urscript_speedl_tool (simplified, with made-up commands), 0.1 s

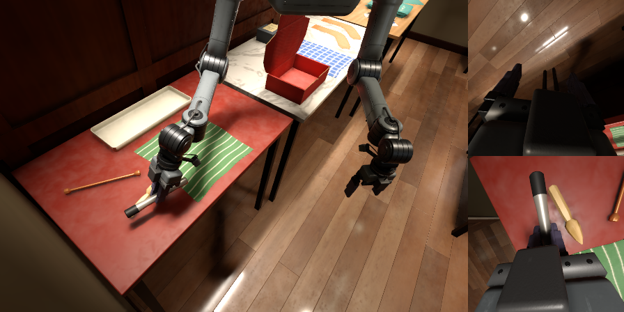R -192 676 420, -32 91 -27, -64 0 77, 21. L 489 711 484, 0 100 0, -99 0 -11, 94. Base. Camera 746, 5 75 66, 100 -6 0

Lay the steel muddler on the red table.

right: speedl(in_tool([-0.168, 0.122, -0.079, 0.04, -0.01, -0.11]), a=5)
right: rq_move(254)
left: speedl(in_tool([0.000, 0.000, 0.000, 0.00, 0.00, 0.00]), a=5)
left: rq_move(0)
set_base([0.000, 0.000, 0.00])
